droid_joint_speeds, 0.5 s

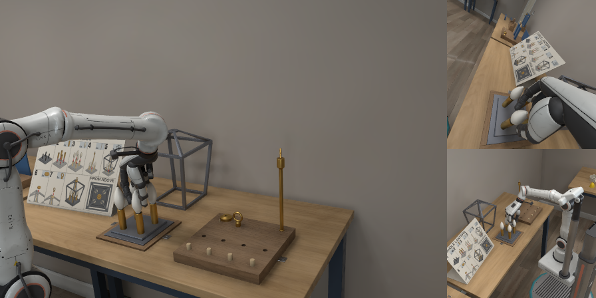R joints 0 -2 107 14 83 -112, 503 129 108, -1 -1 -100, 24 97 -1, 13, tips 8 41 176, 35 89 178, 10 63 98, -14 58 89, -31 58 79. Torso joints 377. Base. Camera -231 -965 680, 69 65 -31, 67 -74 -6

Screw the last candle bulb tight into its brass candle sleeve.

[0.00, 0.00, 0.00, 0.00, 0.00, 0.00, 0.96, -0.013, 0.016, -0.001, 0.013, -0.016, -0.001, 0.000, 0.000, 0.000, 0.000, 0.000, 0.000, 0.000, 0.000, 0.000, 0.000, 0.000, 0.000, 0.000]
